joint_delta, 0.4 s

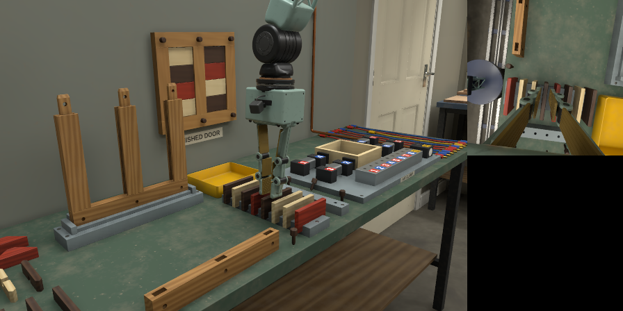R joints -9 37 118 9 25 90, 688 124 69, 0 7 -100, 100 0 0, 23. Torso joints 135. Base. Camera 87 803 412, 71 -65 -28, -69 -73 -3

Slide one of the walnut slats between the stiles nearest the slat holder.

R500507501503491492500 B500500500
